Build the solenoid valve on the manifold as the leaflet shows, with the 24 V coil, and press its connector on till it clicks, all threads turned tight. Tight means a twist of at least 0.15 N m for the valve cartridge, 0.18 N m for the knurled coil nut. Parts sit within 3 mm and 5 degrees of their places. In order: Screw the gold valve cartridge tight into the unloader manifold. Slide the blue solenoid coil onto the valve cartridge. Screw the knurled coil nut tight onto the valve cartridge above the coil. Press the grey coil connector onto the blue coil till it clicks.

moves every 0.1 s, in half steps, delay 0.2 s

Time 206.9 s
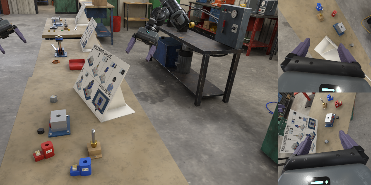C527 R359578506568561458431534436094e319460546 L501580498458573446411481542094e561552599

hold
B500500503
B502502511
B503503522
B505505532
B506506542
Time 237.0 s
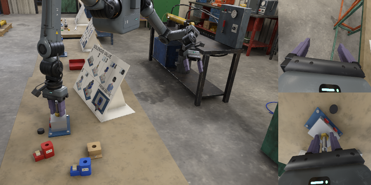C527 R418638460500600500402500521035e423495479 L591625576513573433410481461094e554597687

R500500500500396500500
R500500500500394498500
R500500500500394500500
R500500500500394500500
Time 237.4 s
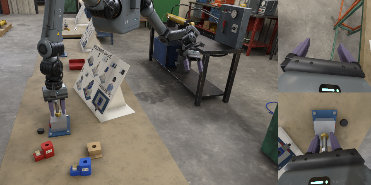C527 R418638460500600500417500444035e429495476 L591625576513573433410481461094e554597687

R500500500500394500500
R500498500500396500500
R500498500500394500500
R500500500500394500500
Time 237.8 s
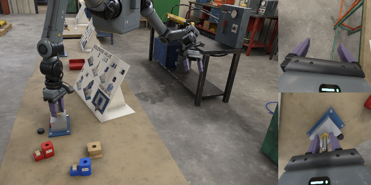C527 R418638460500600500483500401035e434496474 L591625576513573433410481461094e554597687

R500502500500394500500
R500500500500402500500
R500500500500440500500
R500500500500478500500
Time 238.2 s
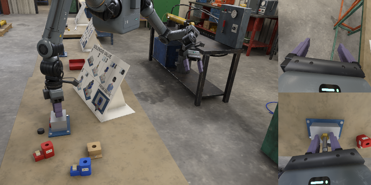C527 R418638460500600500551500414035e440497472 L591625576513573433410481461094e554597687

hold
R500500500500500500465
R500500500
hold
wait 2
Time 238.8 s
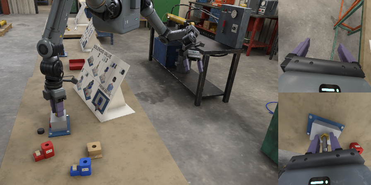C527 R418638460500600500572500431035e442497472 L591625576513573433410480461094e554597687

hold
R498500500502508500500
R498500500502546500500
R498500500500586500500
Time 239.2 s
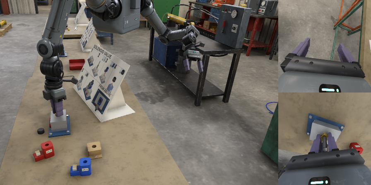C527 R418638460500600499572500431023e442497472 L591625576513573433410480461094e554597687

R498500500500602500500
R498500500500604500500
R498500500500606500500
R498500500500606500500
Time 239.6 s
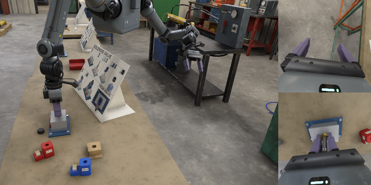C527 R418638460500600500527500404023e438496473 L591624576513573433410480461094e554597687

R499500502500606500500
R499500502500606500500
R499500502500606500500
R499500502500606500500
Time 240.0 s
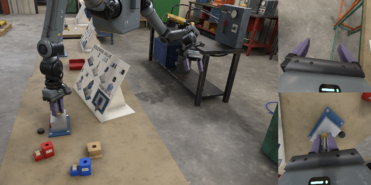C527 R418638460500600500449500414023e432495475 L591624576513573433410480461094e554597687

R499500502500606500500
R499500502500606500500
R499500502500606500500
R499500502500606500500
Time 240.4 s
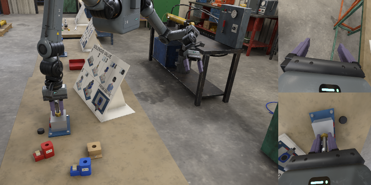C527 R418638460500600500403500477023e427495477 L591624576513573433410480461094e554597687

R499500502500606500500
R499500502500606500500
R500500502500604500500
R500500502500606500500
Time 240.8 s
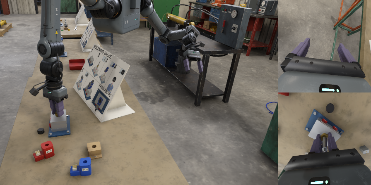C527 R418638460500600500416500555023e421495480 L591624576513573433410480461094e554597687

R500500502500606500500
R500500502500606500500
R500500502500606500500
R500500502500606500500
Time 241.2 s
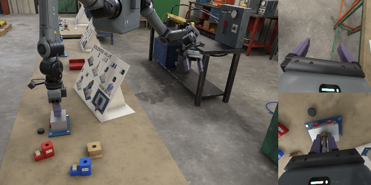C527 R418638460500600500481500598023e416496482 L591625576513573433410480461094e554597687

R500500502500606500500e469508516
R500500502500606500500
R500500502500604500500
R500500500500598500500
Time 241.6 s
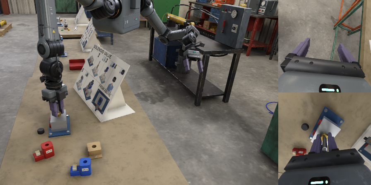C527 R418639460500600500558500582023e410497485 L591624576513573433410480461094e554597687

R500500500500562500500
R500500500500522500500
hold
hold
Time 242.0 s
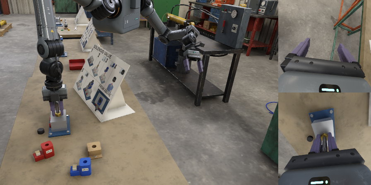C527 R418639460500600500596500529023e406499488 L591625576513573433410480461094e554597687

R500500500500500500512
hold
hold
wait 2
R500500500
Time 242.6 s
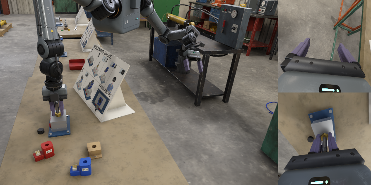C527 R418639460500600500596500527032e406499488 L591625576513573433410480461094e554597687

R500500500500492500500
R500500500500454500500
R500500500500416500500
R500500500500398500500
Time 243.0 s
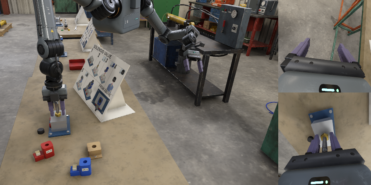C527 R418639460500600500595500530035e406499488 L591625576513573433410480461094e554597687

R500500500500394500500
R500500500500394500500
R500500502500394500500
R500500500500394500500
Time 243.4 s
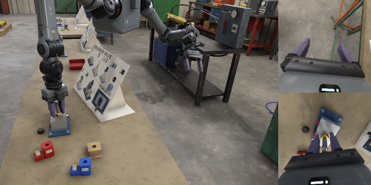C527 R418639460500600500553500585035e411497485 L591625576513573433410481461094e554597687

R500500500500394500500
R500500500500394500500
R500500500500394500500
R500500500500396500500
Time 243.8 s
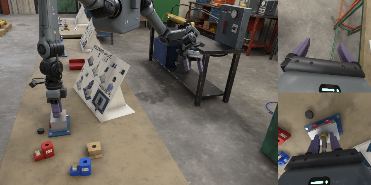C527 R418639460500600500475500597035e416496482 L591625576513573433410481461094e554597687

R500500500500394500500
R500500500500394500500
R500500500500394500500
R500500500500394500500
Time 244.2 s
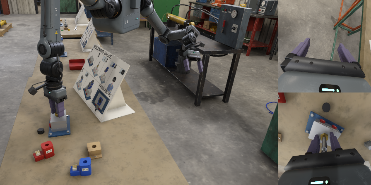C527 R418639460500600500413500549035e422495479 L591625576513573433410481461094e554597687

R502500500500396498500
R500500500500394500500
R500500500500394500500
R500500500500394500500
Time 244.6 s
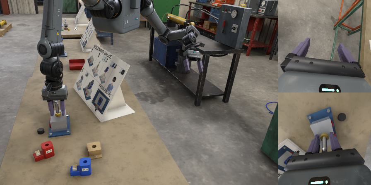C527 R418639460500600500404500471035e427495477 L591625576513573433410481461094e554597687

R500500500500396500500
R500500500500394500500
R500500500500394500500
R500500500500394500500
